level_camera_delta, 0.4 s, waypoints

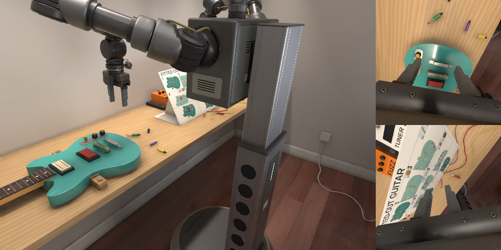R 108 250 1431, 0 100 0, 100 0 8, 28. L -277 346 951, -1 100 0, 80 1 -60, 70. Base. Camera 560, 1 43 90, 100 -3 0

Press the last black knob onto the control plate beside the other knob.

R499500500 L504498499499500499500 B500500500
